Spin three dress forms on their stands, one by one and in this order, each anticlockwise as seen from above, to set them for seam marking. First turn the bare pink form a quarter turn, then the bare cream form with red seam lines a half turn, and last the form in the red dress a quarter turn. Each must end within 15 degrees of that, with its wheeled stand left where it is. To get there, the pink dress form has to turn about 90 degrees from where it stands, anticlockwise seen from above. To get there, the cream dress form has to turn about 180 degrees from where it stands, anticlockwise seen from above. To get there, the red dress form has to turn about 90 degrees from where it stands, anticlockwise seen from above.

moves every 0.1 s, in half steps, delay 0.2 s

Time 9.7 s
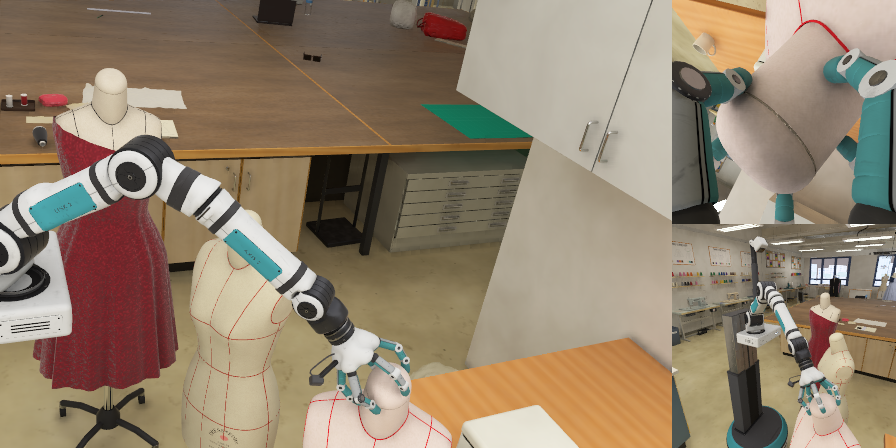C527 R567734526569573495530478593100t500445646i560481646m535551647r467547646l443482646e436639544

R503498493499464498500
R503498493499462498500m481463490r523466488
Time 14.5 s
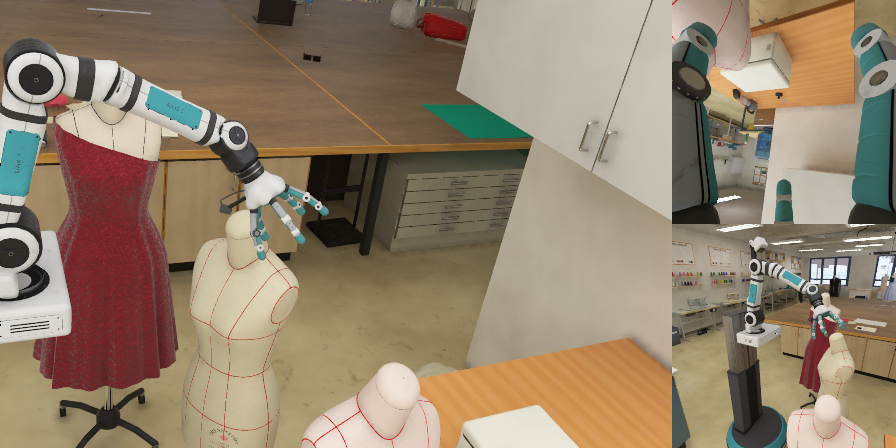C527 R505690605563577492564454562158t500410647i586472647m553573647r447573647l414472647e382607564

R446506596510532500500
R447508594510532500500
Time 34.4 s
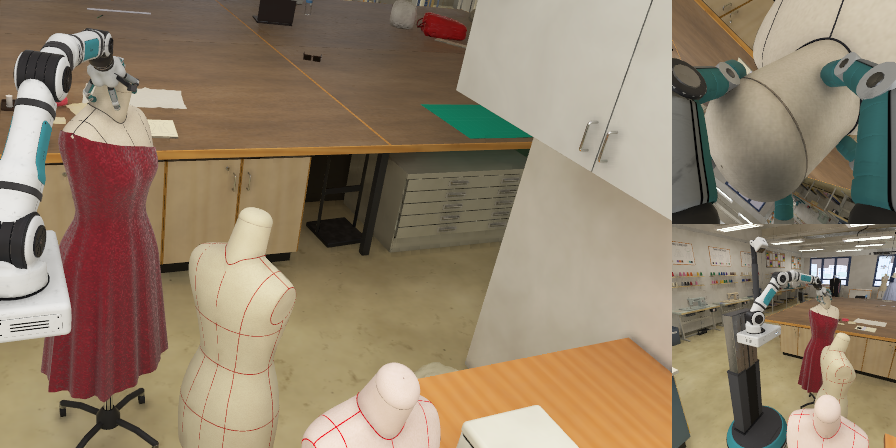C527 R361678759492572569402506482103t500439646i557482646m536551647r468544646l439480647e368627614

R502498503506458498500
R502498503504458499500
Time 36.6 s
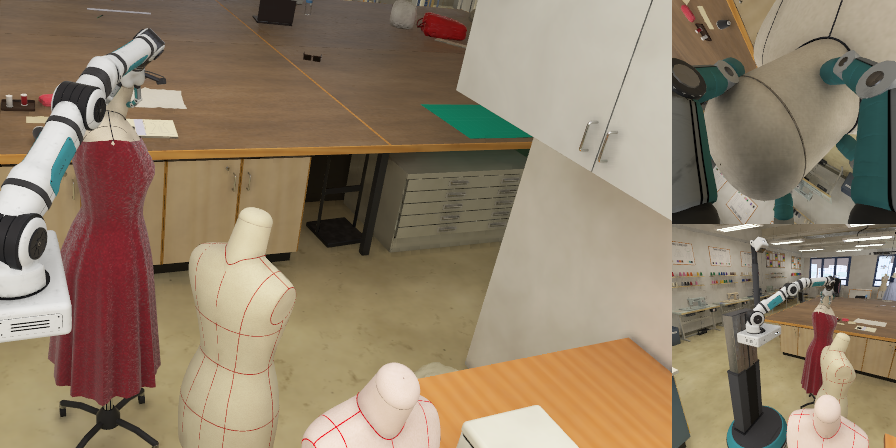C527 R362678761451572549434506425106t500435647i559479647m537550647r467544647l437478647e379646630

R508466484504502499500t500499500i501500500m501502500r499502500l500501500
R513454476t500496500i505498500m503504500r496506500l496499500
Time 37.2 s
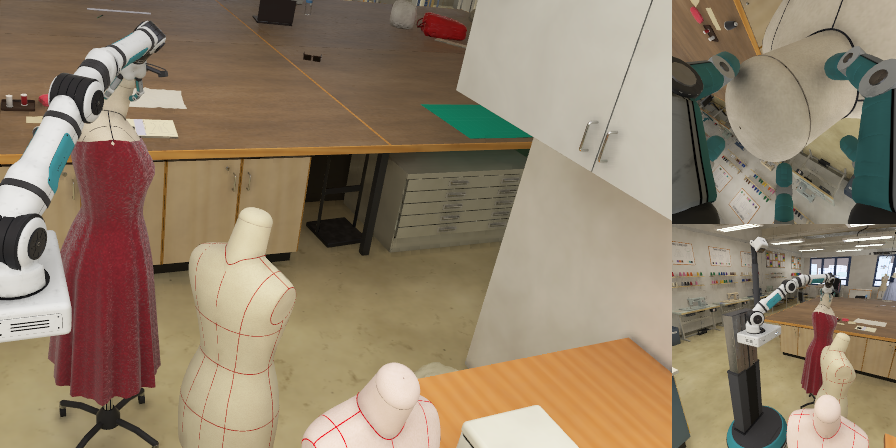C527 R365670758452571552433509426117t500430647i564478647m540555647r464550647l432478648e379639625

R525420428506504491500t500491500i510497499m507509499r493510499l489497499
R525424421506504491500t500493501i511497500m506509500r493509500
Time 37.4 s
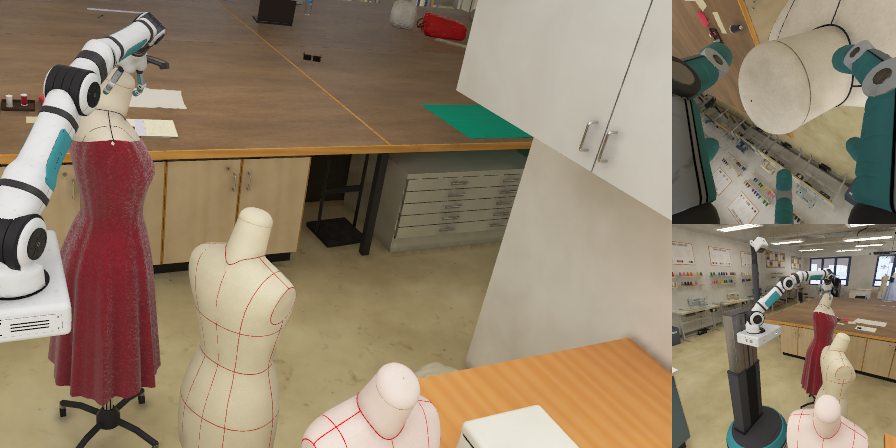C527 R368660752455571555432512428138t500421647i573476647m545562647r456561647l424475647e379629615

R519436427504504492500t500493500m504507500r495507500
R515452438504502492500t500496500
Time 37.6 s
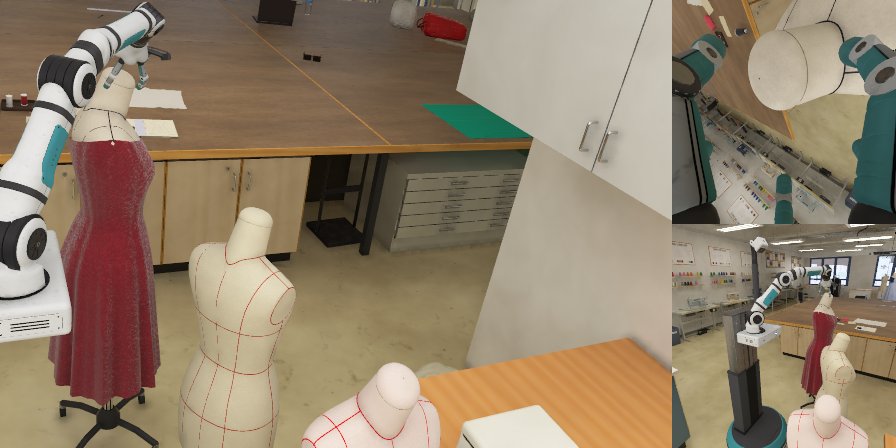C527 R371652744458571557431516429152t500415647i579474646m550568646r451567647l416473646e378622606

R510468456i501500500r499501500
R506478471500502497500
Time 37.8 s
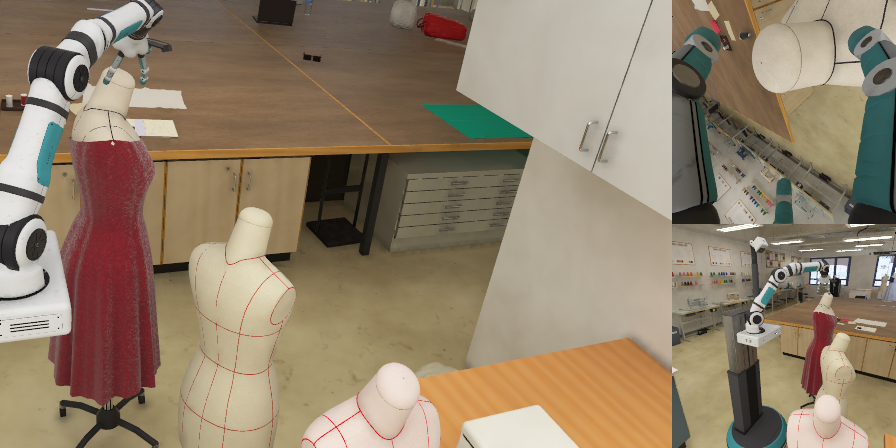C527 R373645737461571559431520430158t500411647i585472647m553573646r448572647l414473646e377618600

R503490483
hold
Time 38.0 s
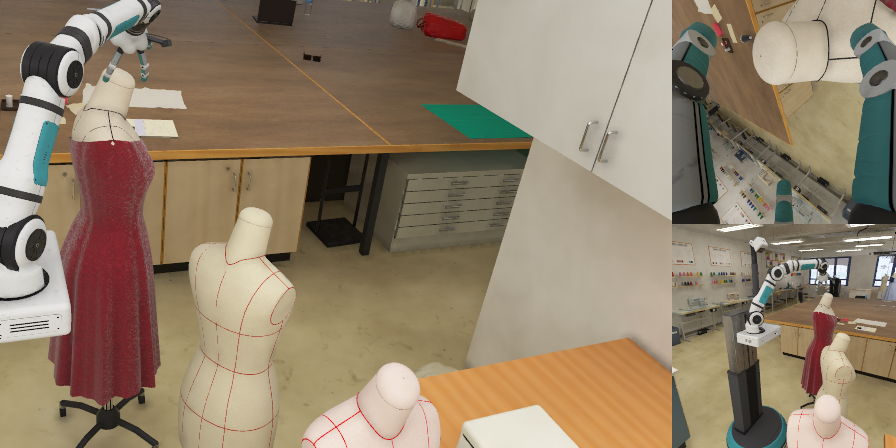C527 R374643733462571560431521431158t500410647i585472647m553573646r447573647l414473646e377616597

R499498496
hold
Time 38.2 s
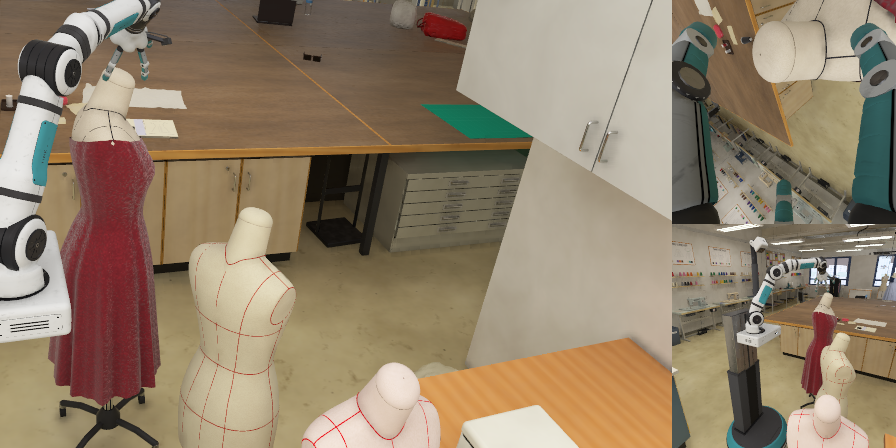C527 R374642732463571560431521431158t500410647i585472647m553573646r447573647l414473646e377616596

hold
hold
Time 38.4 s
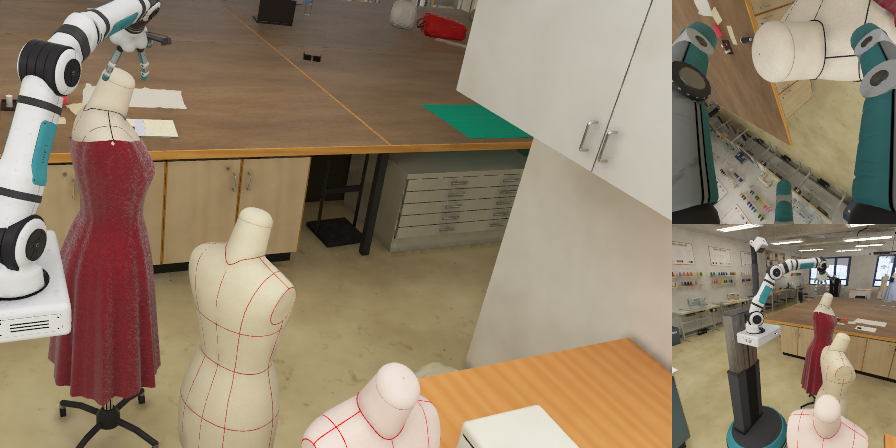C527 R374642732463571560431521431158t500410647i585472647m553573646r447573647l414473646e377616596

hold
hold
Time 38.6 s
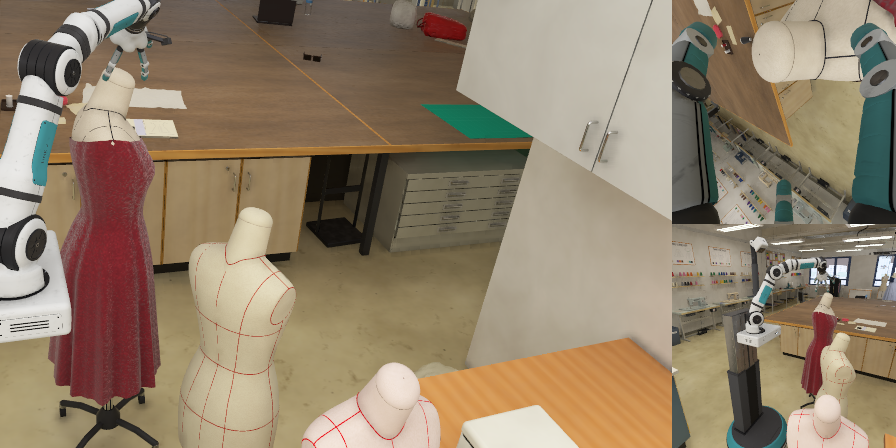C527 R374642732463571560431521431158t500410647i585472647m553573646r447573647l414473646e377616596

hold
hold
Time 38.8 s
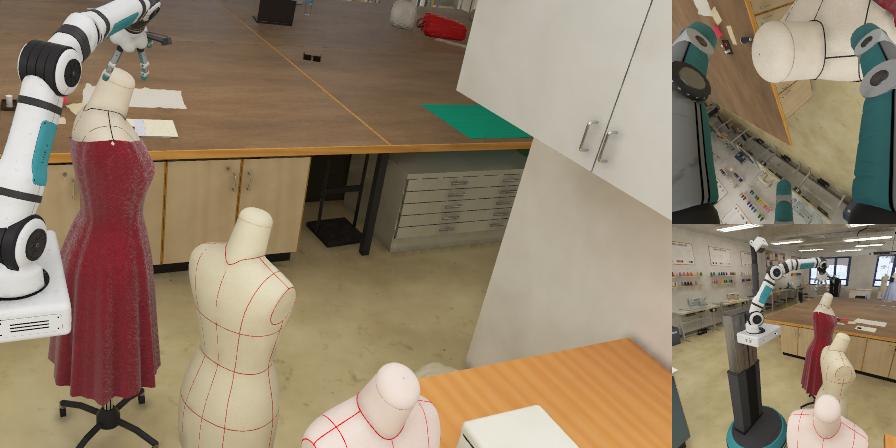C527 R374642732463571560431521431158t500410647i585472647m553573646r447573647l414473646e377616596

hold
hold
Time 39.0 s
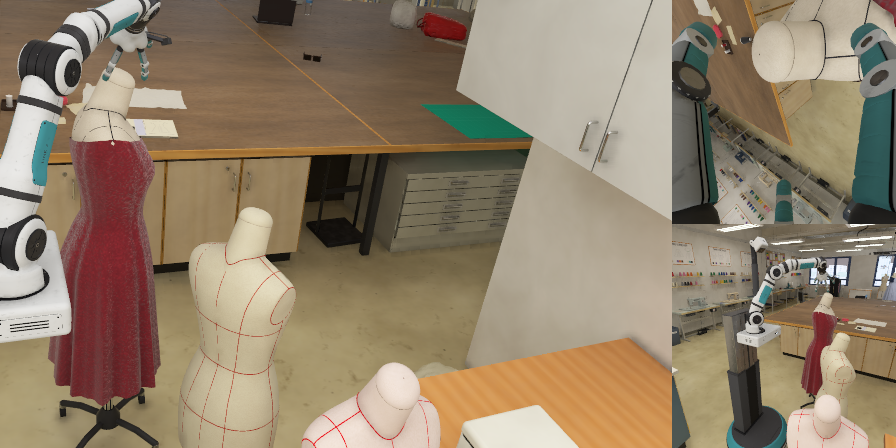C527 R374642732463571560431521431158t500410647i585472647m553573646r447573647l414473646e377616596

done
